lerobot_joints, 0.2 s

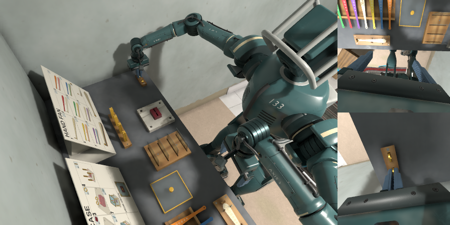R joints 81 71 -103 66 -83 69 -108, 443 -569 810, 0 0 -100, 98 20 0, 4. L joints 115 52 -87 130 116 -97 80, 307 172 1070, 0 0 -100, 0 -100 0, 110. Torso joints 369. Base. Camera 622 386 1768, -22 -55 -81, -95 32 4
{"right_j1.pos": 81.0, "right_j2.pos": 71.5, "right_j3.pos": -102.9, "right_j4.pos": 65.7, "right_j5.pos": -83.5, "right_j6.pos": 69.3, "right_j7.pos": -108.1, "right_grip.pos": 3, "left_j1.pos": 115.2, "left_j2.pos": 52.0, "left_j3.pos": -87.4, "left_j4.pos": 129.7, "left_j5.pos": 116.4, "left_j6.pos": -97.0, "left_j7.pos": 79.7, "left_grip.pos": 100, "t1.pos": 369.4, "forward.pos": 0.0, "left.pos": 0.0, "turn_left.pos": 0.0}

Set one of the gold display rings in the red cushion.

{"right_j1.pos": 83.2, "right_j2.pos": 72.7, "right_j3.pos": -102.1, "right_j4.pos": 67.8, "right_j5.pos": -84.6, "right_j6.pos": 72.0, "right_j7.pos": -107.0, "right_grip.pos": 0, "left_j1.pos": 115.2, "left_j2.pos": 52.1, "left_j3.pos": -87.4, "left_j4.pos": 129.7, "left_j5.pos": 116.4, "left_j6.pos": -97.0, "left_j7.pos": 79.7, "left_grip.pos": 100, "t1.pos": 369.4, "forward.pos": 0.0, "left.pos": 0.0, "turn_left.pos": 0.0}
